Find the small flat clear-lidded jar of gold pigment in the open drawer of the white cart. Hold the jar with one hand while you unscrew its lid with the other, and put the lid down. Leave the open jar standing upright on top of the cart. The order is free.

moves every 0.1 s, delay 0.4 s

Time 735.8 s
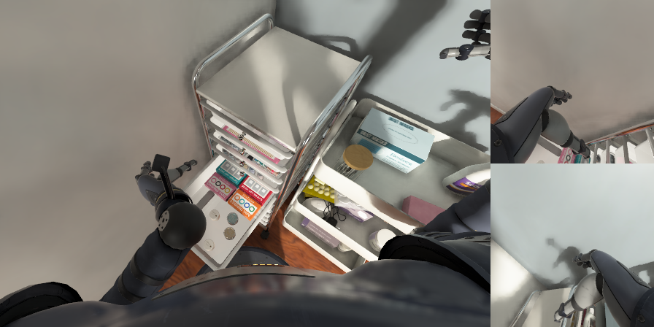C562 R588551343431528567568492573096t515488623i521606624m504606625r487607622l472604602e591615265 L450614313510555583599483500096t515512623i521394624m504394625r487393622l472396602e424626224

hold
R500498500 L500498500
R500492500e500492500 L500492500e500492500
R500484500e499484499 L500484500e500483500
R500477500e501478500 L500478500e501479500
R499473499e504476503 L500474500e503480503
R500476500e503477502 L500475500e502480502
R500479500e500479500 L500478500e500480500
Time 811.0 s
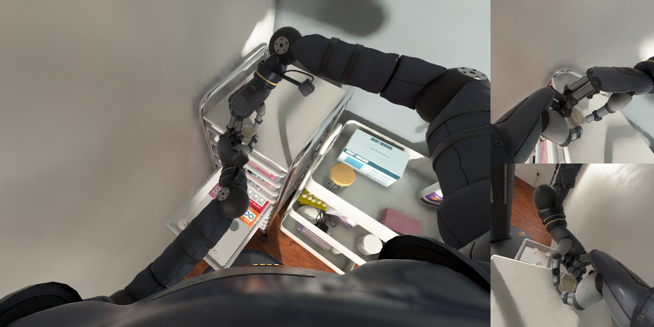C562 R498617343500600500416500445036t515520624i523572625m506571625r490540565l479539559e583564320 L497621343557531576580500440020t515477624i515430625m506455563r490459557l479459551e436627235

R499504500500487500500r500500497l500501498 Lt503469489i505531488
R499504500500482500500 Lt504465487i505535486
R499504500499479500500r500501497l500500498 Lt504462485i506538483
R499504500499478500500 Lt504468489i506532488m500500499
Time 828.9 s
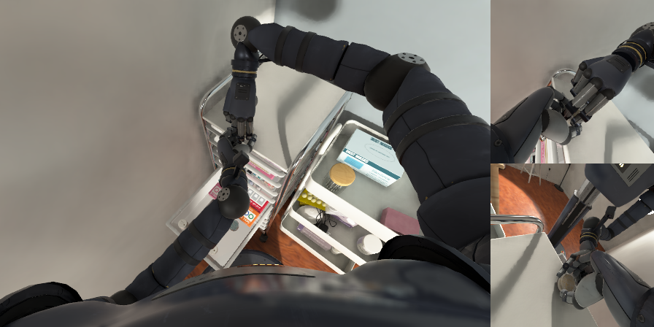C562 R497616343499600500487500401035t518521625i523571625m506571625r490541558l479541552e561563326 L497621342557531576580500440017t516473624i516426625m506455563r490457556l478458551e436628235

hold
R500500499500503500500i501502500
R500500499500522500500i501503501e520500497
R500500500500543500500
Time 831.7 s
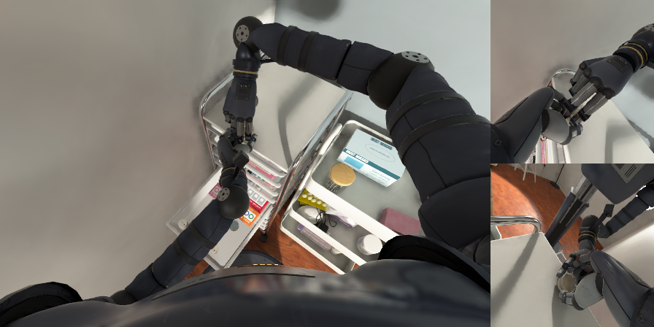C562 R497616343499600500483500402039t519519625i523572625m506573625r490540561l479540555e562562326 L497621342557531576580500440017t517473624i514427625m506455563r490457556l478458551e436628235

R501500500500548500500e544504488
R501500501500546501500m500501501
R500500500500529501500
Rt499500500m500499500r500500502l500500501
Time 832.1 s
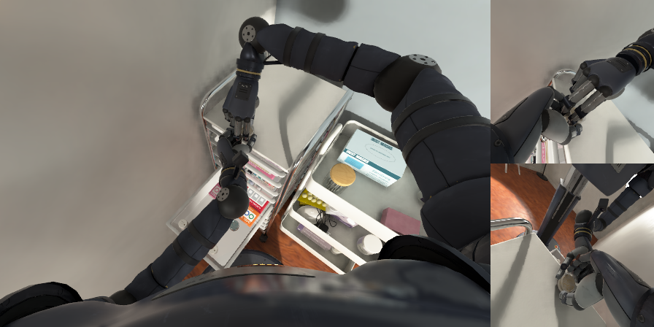C562 R497617343500600500462500408041t518518625i524574625m506575625r490540561l479540555e566563326 L497621342557531576580500440017t516473624i514427625m506455563r490457556l478458551e437628235

R499499500500502500500
Rt497505500i500496500m500495500r500500504l500499504 L500500500
R500500500
Rt499500500i500496500m500498500
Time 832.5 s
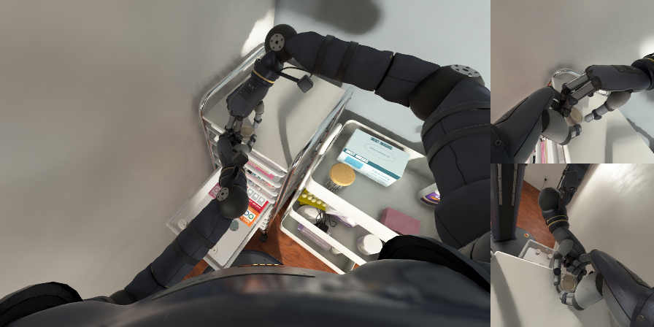C562 R497616343500600500421500439042t518518625i524574625m506576626r490540561l479540555e581564321 L497621342557531576580500440017t514473624i514427625m506455563r490457556l478458551e436627235

Rt500505499i499499500m500498499
Rt500514497i499496499m500494498r500500498l501500498
Rt501522495i499492498m500491497r500500497
R500500500500496500500t501523494i499490498m500489497r500500497l501500497
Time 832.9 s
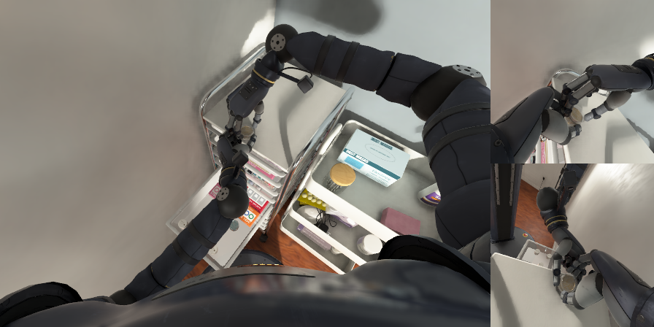C562 R497616343500600500420500441038t516520625i524572625m506573626r490540565l478539559e582564321 L497621342557531576580500440017t514473624i514427625m506455563r490457556l478458551e436627235

R500500500500479500500r500500497
R499500500500460500500r500500497l500500497e465496512
R499500500500451500500i499490498r500500497
R499500500500453500500t500516496i499492498m500491497
R499500500500471500500t500506499i500497499m500497499r500500501l500500501
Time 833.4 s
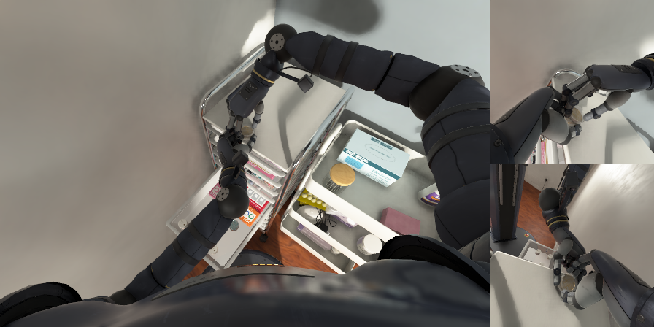C562 R497616343500600500421500439035t516522624i524571625m506572625r490540563l479539557e581564321 L497621342557531576580500440017t514473624i514427625m506455563r490457556l478458551e436628235

R500500500500490499500t500499500i500501500m500501500
R501500500500498499500t499498500i500502500m500503500
Ri500502500
hold
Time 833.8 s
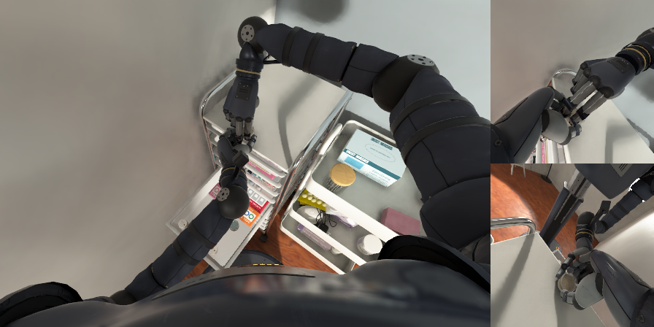C562 R497616343499600500479500402036t517521624i524571625m507572625r491540560l479539554e565563326 L497621342557531576580500440017t514473624i514427625m506455563r490457556l478458551e436628235

R500500499500503500500
R500500499500521500500e519500497
R500500500500540500500
R501500500500548500500m500501501
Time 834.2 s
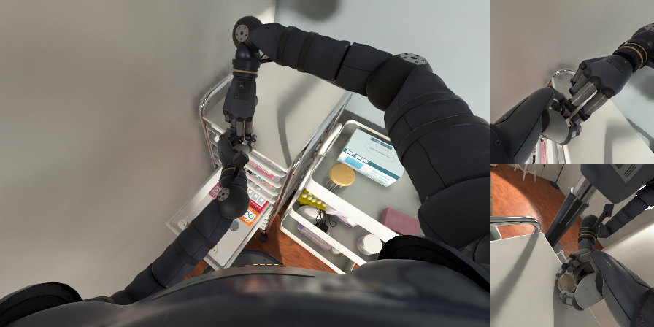C562 R497616343500600500482500402040t517519624i524573625m507574625r491540561l479539555e562563326 L497621342557531576580500440017t514473624i514427625m506455563r490457556l478458551e436628235

R501500500500546501500t500501500e543502486
R500500500500529501500
R499499500500511501500
hold
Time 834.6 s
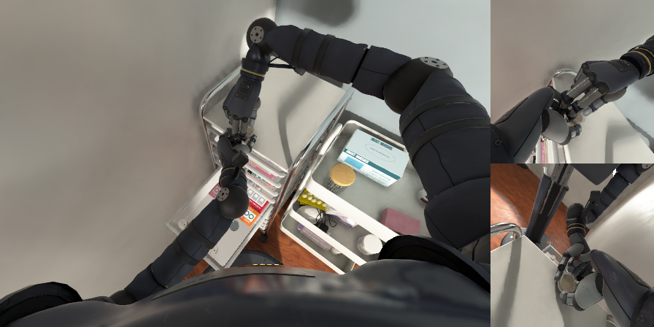C562 R497616343501600500445500416041t517518624i524574625m507575625r491540561l479539556e570563325 L497621342557531576580500440017t514473624i514427625m506455563r490457556l478458551e436628235

R500500500500500500500t499500500i500497500m499495499r500500505l500500504
Ri500496500m499494499
Rt499500500i500496500m500494500
R500500500t500506499i499499500m500499499
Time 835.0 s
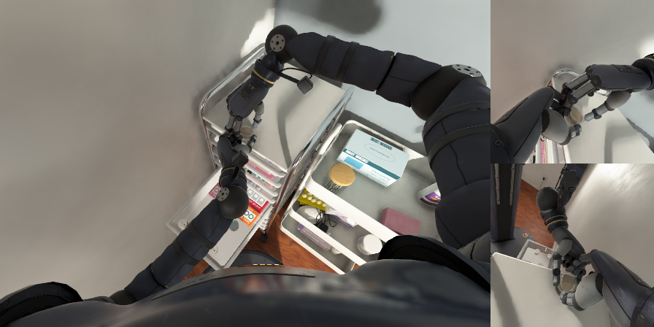C562 R497617343500600500420500440041t516518624i524574625m507575626r491540561l479539556e581564321 L497621342557531576580500440017t514473624i514427625m506455563r490457556l478458551e436628235

Rt500515497i499496499m500496498r500501498l500500498
Rt501522495i499492498m500492497r500500497l501500497
R500500500500497500500t502522495i499491498m500490497
R500500500500479500500i499490498m500489497r499500497l501501497
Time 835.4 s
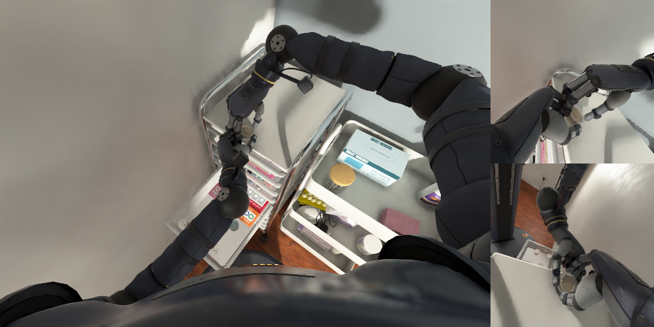C562 R497616343500600500420500440039t516518624i524572625m506571626r491540566l479539559e582564321 L497621342557531576580500440017t514473624i514427625m506455563r490457556l478458551e436628235

R500500500500460500500i499489498
R499500500500452500500r500500497l500500498e455496514
R499500500500453499500t500516497i499492499m500492498r500500498l500500499
R500499499500471499500t500506499i499498499m500498499r500500501
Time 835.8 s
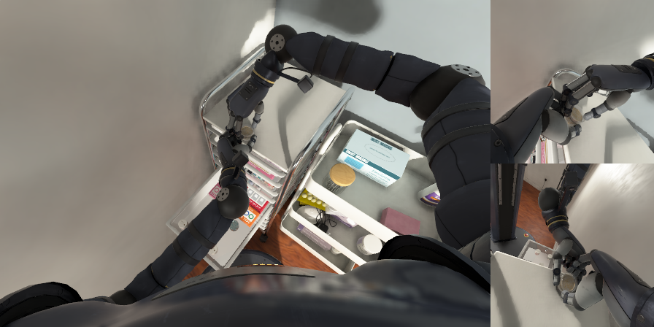C562 R497617343500600500423500436036t516521624i524572625m506572625r491540563l479539557e581564321 L497621342557531576580500440017t514473624i514427625m506455563r490457556l478458551e436628235

R500499499500490500500t500499500i500501500m500501500l500500501
R501500500t500499500i500502500m500502500
R501500500500503500500
R500500500500521499500e518500497
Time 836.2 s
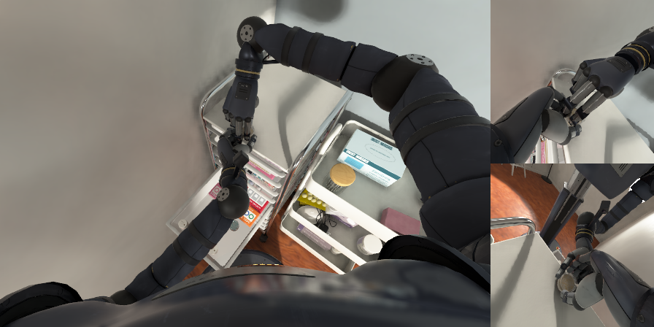C562 R497616343500600500479500402036t517520624i524572625m506571625r490540560l479540554e565563326 L497621342557531576580500440017t514473624i514427625m506455563r490457556l478458551e437628235

R499501500500540499500
R501500500500549500500
R501499500500547501500e544502486
R500499500500529501500
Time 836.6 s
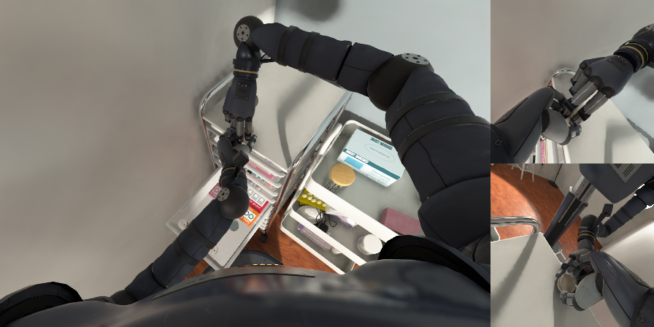C562 R497616343500600500477500403040t517518624i524573625m506573625r490540562l478540555e563563326 L497621342557531576580500440017t514473624i514427625m506455563r490457556l478458551e436628235

R499499500500511501500
hold
Rt498501500i500496500m500496500r500500504l500499504
Ri500495500m500495500 Lt505463484
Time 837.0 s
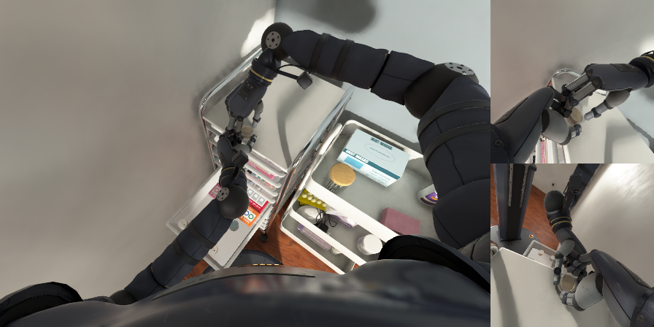C562 R497616343500600500422500437040t517518624i524574625m506573625r490540562l478540555e578564322 L497621342557531576580500440017t514473624i514427625m506455563r490457556l478458551e436627235

Ri500495500m499500500
Rt500506499i500499499m500498499
Rt501514498i499496499m500494498r500501498l501501499
Rt502522496i499492498m500490497r500500497l501501497
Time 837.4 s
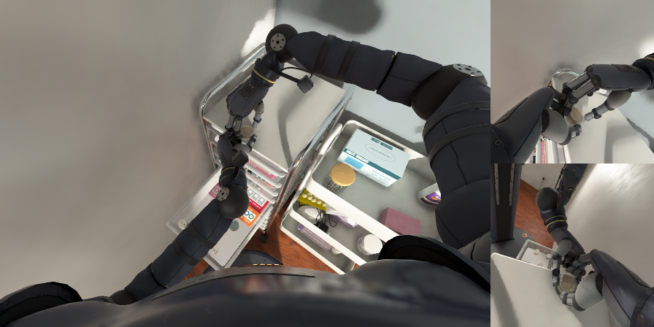C562 R497616343500600500420500441039t516518624i524572625m507572626r490540564l478539558e582564321 L497621342557531576580500440017t514473624i514427625m506455563r490457556l478458551e436627235

R500500500500496500500t502522495i499490498m499489497r500500497
R500500500500479499500t501522495i498489498m499488497r500500497l501500498
R500500500501460499500r500500497l500500498
R499500500500452500500i498488497r500500497l500500498e456496513
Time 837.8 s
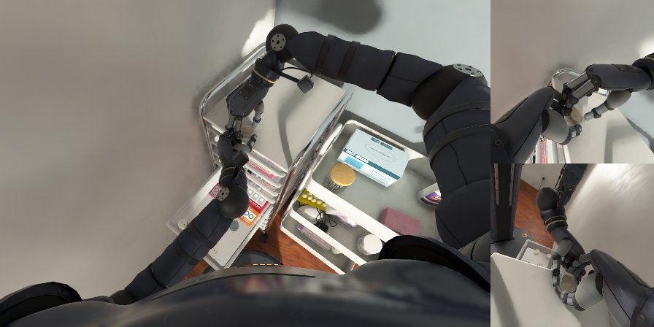C562 R497616343500600500420500441037t515519624i524571625m506572625r490540565l478539559e582564321 L497621342557531576580500440017t515473624i514427625m506455563r490457556l478458551e436628235

R499500500500453500500t500516496i499491498m501492497
R500500499500470500500t500506499i500497499m500497499r500500501l500500501
Rt500499500i500501500m500501500
Rt500499500i500503500m500502500
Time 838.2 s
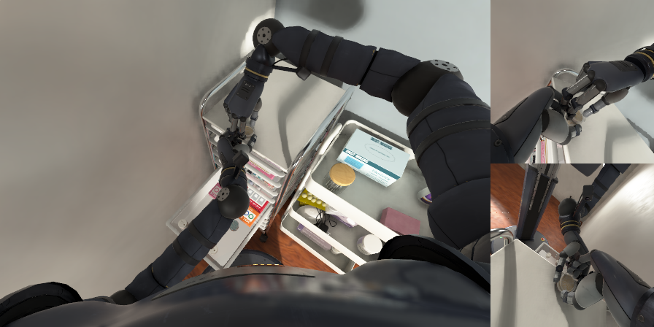C562 R497616343500600500442500419035t516521624i523571625m505571626r490540561l479540555e573564324 L497621342557531576580500440017t515473624i514427625m506455563r490457556l478458551e436628235

Rt500498500i500503500m500503500
hold
R499500500500503499500
R500501500500521500500t500501500i500502500e518501497
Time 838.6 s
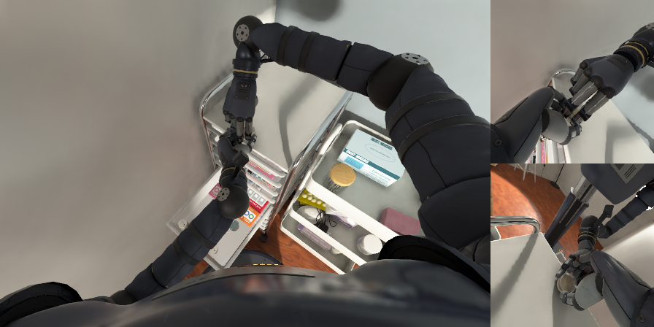C562 R497616343499600500483500402038t517518625i523572625m505572626r490540561l478540555e563563326 L497621342557531576580500440017t515473624i514427625m506455563r490457556l478458551e436628235

R500501500500540500500
R501500500500548500500
R501499500500546501500e544500486
R500499500500529501500
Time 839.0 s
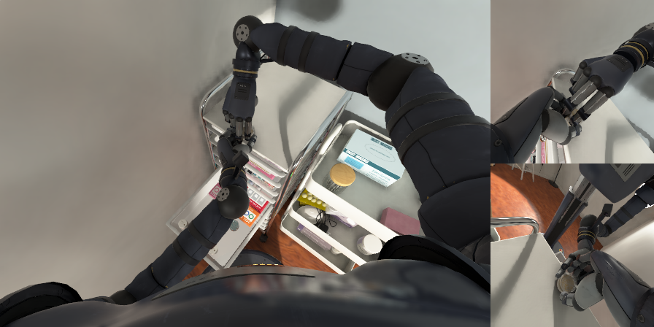C562 R497616343500600500477500403042t517517624i523574625m505574626r490540561l478540556e563562326 L497621342557531576580500440017t515473624i514427625m506455563r490457556l478458551e436628235

R499499500500511501500
hold
Rt498501500i500497500m501496500r500500505l500499504
Ri500496500m501495500
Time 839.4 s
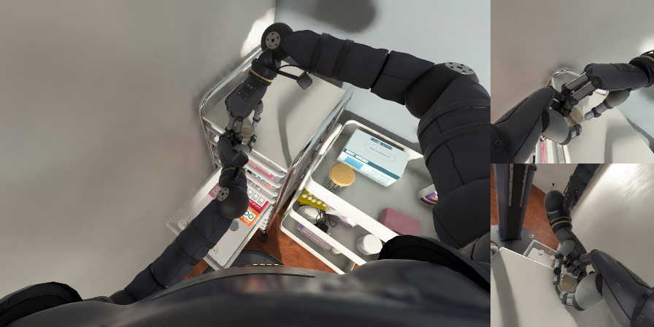C562 R497616343501600500426500433042t517518625i523575625m505574625r490540561l478540556e579564322 L497621342557531576580500440017t515473624i514427625m506455563r490457556l478458551e436628235

Rt499501500i500496500m500495500
Ri500496500m500500499
Rt500506499i500499500m500497499
Rt501515498i500496499m500493498r500500497l501501498
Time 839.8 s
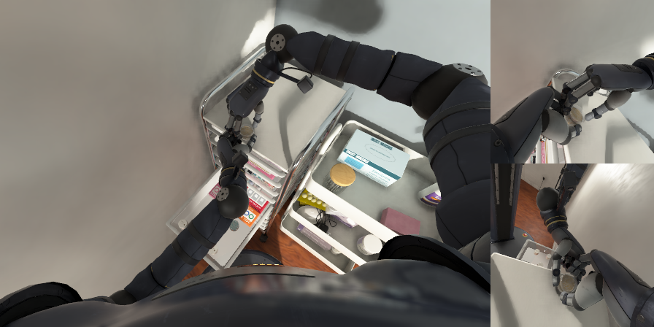C562 R497616343500600500420500441041t516518625i523574625m506573625r490540563l478539557e582563321 L497621342557531576580500440017t515473624i514427625m506455563r490457556l478458551e436627235

Rt501522495i499492498m499489497
Rt501522495i499490498r500500497l501501497
R500500499500496500500t501523495i499489498m500488496r500500497
R500500499500479500500t502522495r500500497l500500498
R500500500500460499500r500500497l500500498
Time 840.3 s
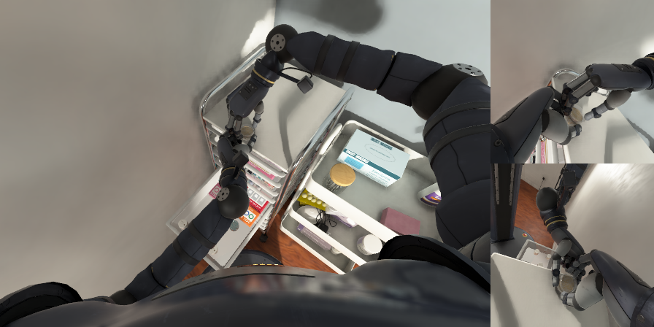C562 R497616343500600500420500441038t515518624i524571625m506571625r490540566l478539559e582563321 L497621342557531576580500440017t515473624i514427625m506455563r490457556l478458551e436627235

R499500500500452499500r500500497l500500498
R499500500500454500500e458493511
R500500499500471500500r500501497l500501498
R501500500
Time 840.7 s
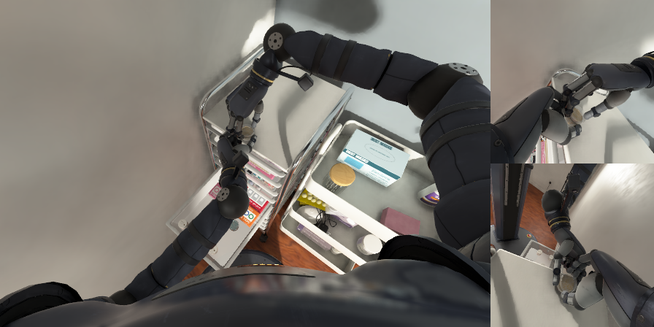C562 R497616343500600500428500430035t515520624i524571625m506570625r490540561l479540556e578564322 L497621342557531576580500440018t515473624i514427625m506455563r490457556l478458551e436628235

hold
Rr499501499l500501498
hold
R500499500
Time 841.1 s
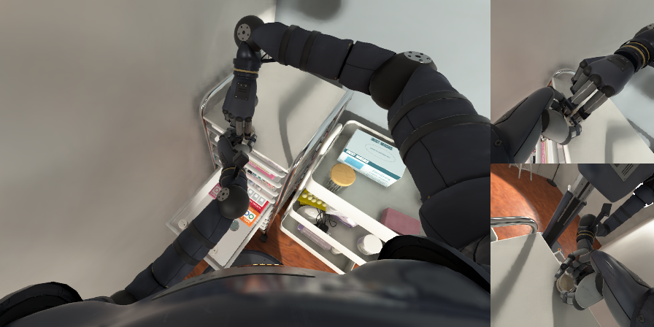C562 R497616343499600500481500402035t516520625i524570625m507570625r491540558l479540553e563562326 L497621342557531576580500440018t515473624i514427625m506455563r490457556l478458551e437628235

R500498500500499500500t500522494i498489497r500502499
R500497500
R500497500
hold
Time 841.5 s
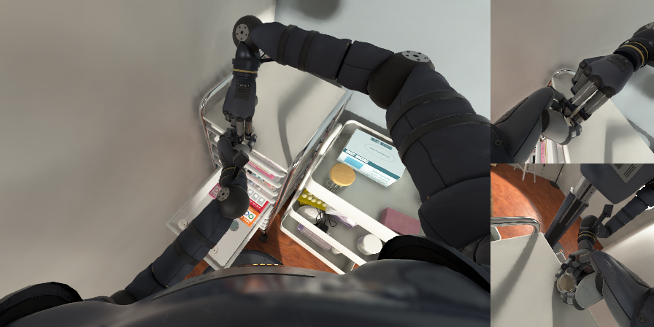C562 R497616343500600500482500402035t516520624i524571625m507570625r490542556l478542551e562562326 L497621342557531576580500440018t515473624i514427625m506455563r490457556l478458551e436628235

hold
R500501500
R500503500t500517496i499492498m500492497
Rt500506499i500497499m500497499
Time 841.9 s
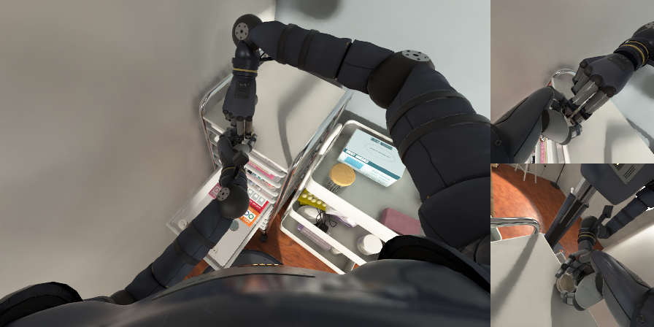C562 R497615343500600500483500401035t516520624i523570625m507570625r490543556l478542551e562561326 L497621342557531576580500440018t516473624i515427625m506455563r490457556l478458551e436628235

Rt500499500i500501500m500501500
Rt500498500i500502500m500502500
Rt500498500i500502500m500502500
hold
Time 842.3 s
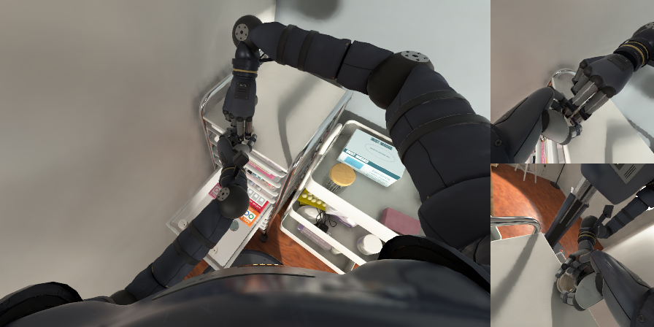C562 R497616343500600500483500401036t516520624i523571625m507570625r490543556l478542551e562562326 L497621342557531576580500440018t515473624i514427625m506455563r490457556l478458551e436628235

R500501499500504500500t500499500i500501500m500501500
R500501499500522500500t500501500i500501500
R500500500500540500500t500501500e536504492 Lt502463484i507543481
R501499501500548500500
R501499500500547500500
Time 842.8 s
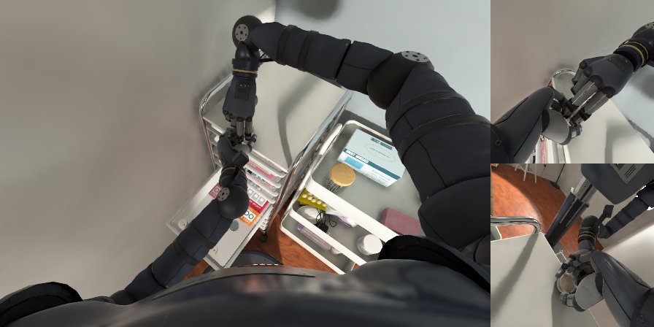C562 R497616343500600500483500401041t516517624i523573625m507573625r490543556l478542551e562562326 L497621342557531576580500440018t515473624i514427625m506455563r490457556l478458551e436628235

R500499500500530501500m500502500r500498504l500499503
hold
R499500500r500499502l501499502 Lt506463484
Rt499504500i500497500m500496500r500499507l501498507
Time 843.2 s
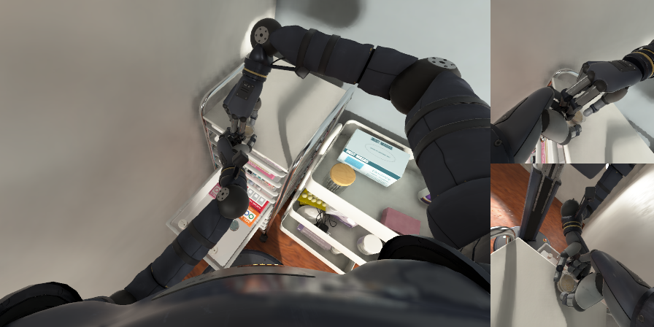C562 R497616343501600500438501422041t516517624i523574625m507573625r490543556l478542551e575563323 L497621342557531576580500440017t514473624i516427625m506455563r490457556l478458551e436627235

Rt499505500i500496500m500495500
Rt499500500i500496500m500495500
Rt500504499i500499500m499498499
Rt501513498i500496499m499495498r500500499l500500498
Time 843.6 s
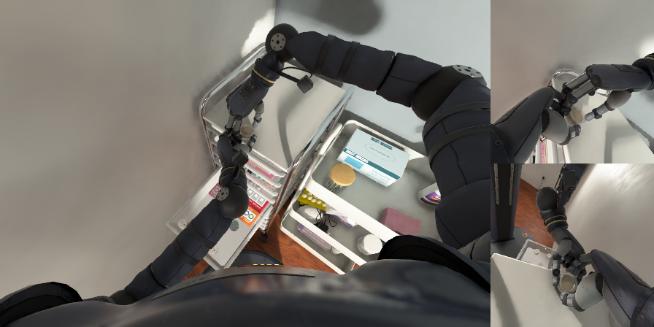C562 R497616343500600500419500441042t516517624i523574625m507574625r490542559l478541553e582564321 L497621342557531576580500440017t513473624i517427625m506455563r490457556l478458551e436628235

Rt502521496i499493498m499492497r500500497
R500500500500497500500t502523495i499491498m500490497l501500497
R500500500500478500500i499490498m500489497r500500497l501501497e479496509 Lt506463484
R500500500500457500500t501522495r500500497
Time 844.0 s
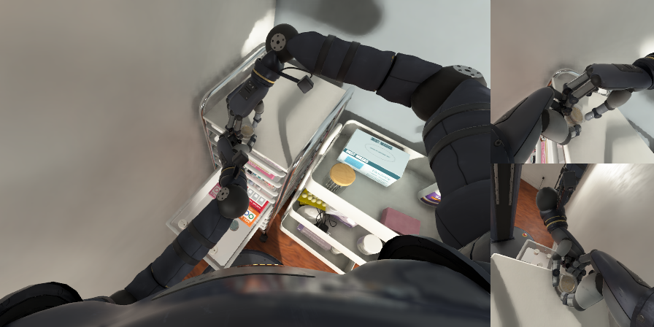C562 R497616343500600500419500441038t515518624i524571625m507571626r490541566l479539560e582564321 L497621342557531576580500440017t514473624i517427625m506455563r490457556l478458551e436628235

R499500500500447499500r500500497l500500498
R499499500500449499500r500500497l500500498e452493512
R500498500500468499500
R501497499500488500500m500489496r500501497l500501498
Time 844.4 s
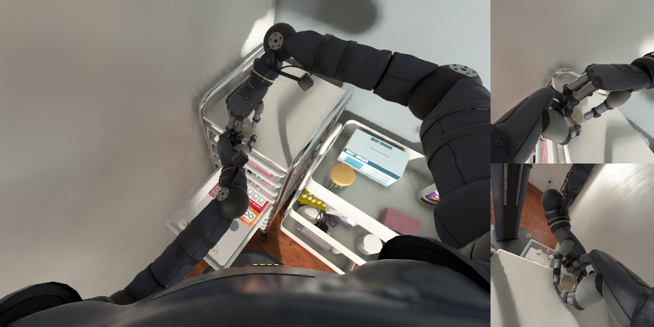C562 R497616343500600500429500430035t516521624i524571625m506571625r490541562l479539556e578564322 L497621342557531576580500440017t514473624i517427625m506455563r490457556l478458551e436628235

R501497499
R501497500
Rr499501499l500501499
Lt507463484i506542481
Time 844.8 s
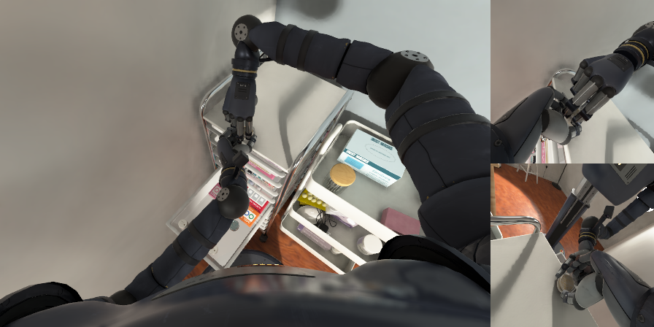C562 R497616343500600500487500401035t515521624i524571625m506571626r490541559l479540554e562561327 L497621342557531576580500440017t515473624i517427625m506455563r490457556l478458551e437627235

hold
hold
R501491500500501500500
R502483500500503500500 Lt502462483
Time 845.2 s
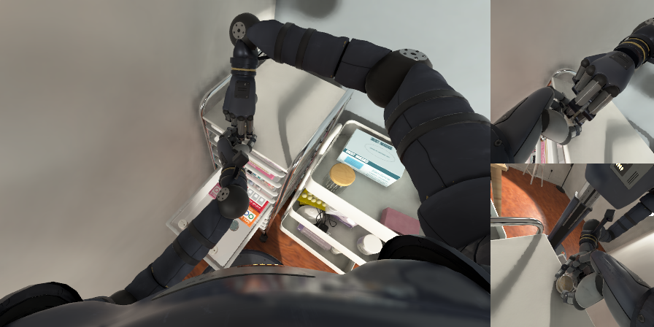C562 R497615343499600500489500401035t515521624i524571625m506571625r490541557l478541552e561561327 L497621342557531576580500440017t515473624i517427625m506455563r490457556l478458551e436627235

R508485500500508500500
R514493499500513499500
R518499498500516500500 Lt501462483
R519502498499517500500e531500492
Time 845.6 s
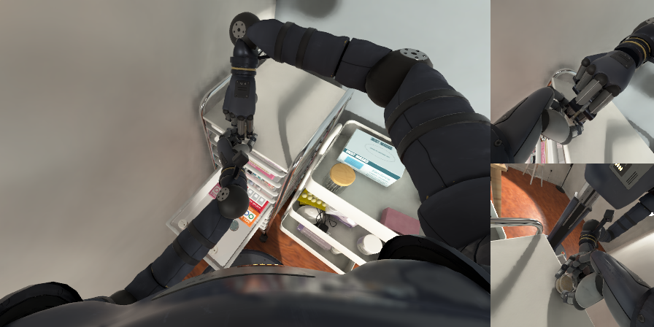C562 R497613343500600500488500401035t515521624i524571625m506571625r490542556l478541551e561560327 L497621342557531576580500440018t519474624i514427625m506455563r490457556l478458551e436627235

R519502499499518500500
R519502499500518500500
R519503499500518500500 Lt501462483i508542481
R519503499500518500500 Lt500470489i506533488
